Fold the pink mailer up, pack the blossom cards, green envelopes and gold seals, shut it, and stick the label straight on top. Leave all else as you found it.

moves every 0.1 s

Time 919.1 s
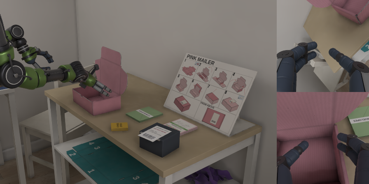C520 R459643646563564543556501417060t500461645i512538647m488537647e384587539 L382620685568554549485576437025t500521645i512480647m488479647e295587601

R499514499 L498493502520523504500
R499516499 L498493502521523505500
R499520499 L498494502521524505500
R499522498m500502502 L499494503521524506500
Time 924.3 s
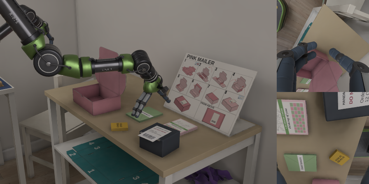C520 R517640578500600501429501430126t500397627i512603629m488600630e423576544 L383602692518597517538477590025t500522645i512480647m488479647e308588617

B541511484
B547512482
B550513481
B551513481
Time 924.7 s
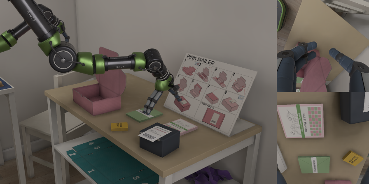C520 R531641586500600500425500433126t500397627i512603629m488600630e433576556 L403603707519597515542478588025t500522645i512480647m488479647e322588634

B548512481
B543510483
B535509486
B527507489
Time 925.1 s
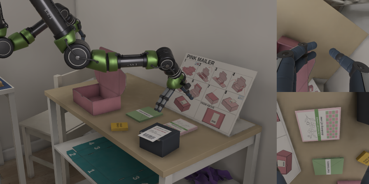C520 R543641592500600500422500437126t500397627i512603629m488600630e444576566 L421603719519597514547478586025t500522645i512480647m488479647e337588650

B516504493
hold
hold
R497510497t500502501i500498501m500498501 B500500500
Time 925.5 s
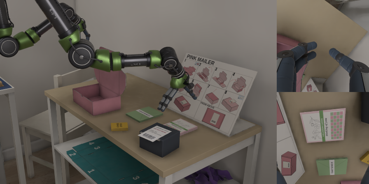C520 R545641592500600500421500438126t500397627i512603629m488600630e446577568 L425603721519597514548478585025t500522645i512480647m488479647e340588653

R498523498t500511508i500488507m500494504
R499534500t500512508i500488507
R500535501t500504502i500496502m500494503
R498534499t500502501i500497502m500495502
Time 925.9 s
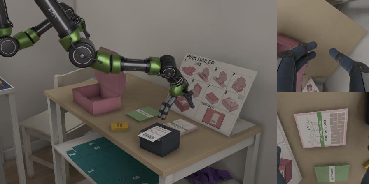C520 R545651592499600500421500438126t500407634i512592635m488594634e448575568 L426603721519597514548478585025t500522645i512480647m488479647e341588654

R497531497t500502501i500498501m500496502
R496525497t500507505m500500501
R497519498t500502502m500499501
R499515500t500504502i500496502m500496502
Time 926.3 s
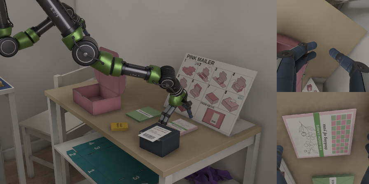C520 R544661591500600500421500438126t500410636i512590636m488591636e451574569 L425603721520597514548478585025t500522645i512480647m488479647e340588654

R500514501t500499499i500500501m500499501
Rt500499499i500501500
hold
R499499500
